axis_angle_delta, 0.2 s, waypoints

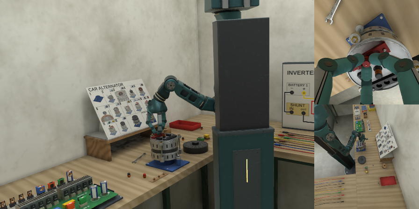R 89 347 161, -2 3 -100, -33 -94 -3, 11, tips 0 -14 152, 12 7 152, -12 7 153. Base. Camera -1363 408 552, 98 -5 -18, -6 -100 -6

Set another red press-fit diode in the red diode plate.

position: 0.0 0.0 0.0; gripper: 1.5; thumb: 0.0 -0.3 0.0; index: 0.2 0.1 0.0; middle: -0.1 0.1 0.0
base: 0.0 0.0 0.0
